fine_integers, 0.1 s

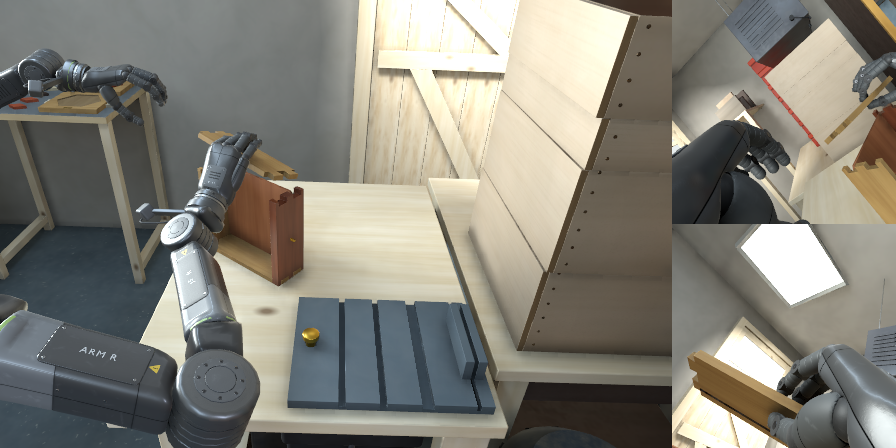R 547 -52 259, 83 52 -22, 21 7 97, 4, tips 16 41 123, 22 60 123, 3 58 120, -12 81 122, -28 83 109. L 488 205 292, 52 -42 -74, -54 51 -67, 56, tips 15 -11 124, 21 -82 125, 4 -82 125, -13 -83 122, -28 -85 109. Base. Camera 96 -798 642, 59 61 -53, 73 -68 4
54689,-5246,25914,10598,17966,14784,361,1649,4052,12325,2196,6038,12275,274,5788,11979,-1248,8119,12192,-2787,8278,10919,48844,20525,29229,-10792,24377,-9095,5593,1524,-1123,12447,2088,-8187,12546,410,-8243,12530,-1276,-8279,12164,-2766,-8480,10934,0,0,0

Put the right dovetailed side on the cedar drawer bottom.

54814,-5242,25106,10149,18153,14605,0,1996,6991,10817,2081,4677,11707,437,4777,11387,-1243,8135,12194,-2781,8290,10917,48840,20512,29235,-10790,24375,-9096,5571,1529,-1104,12446,2086,-8205,12547,414,-8169,12527,-1273,-8315,12164,-2724,-8417,10935,-2,-17,2
